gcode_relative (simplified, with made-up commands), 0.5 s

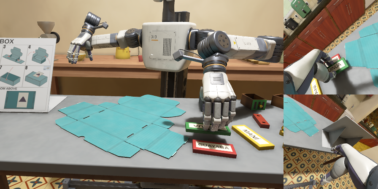R 438 -302 154, 0 0 -100, 100 0 0, 96, tips 15 -12 123, 21 106 124, 4 106 125, -13 107 122, -28 104 102. L 650 371 56, -1 0 -100, -93 -36 1, 25, tips 15 -27 124, 21 -65 125, 4 -68 126, -12 -62 122, -28 -64 109. Base. Camera 1151 444 287, -83 -46 -31, -49 87 1

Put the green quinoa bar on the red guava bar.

T2 G91 G1 X28.9 Y21.3 Z-20.6 A0.4 B-0.1 C-3.5 S9.9
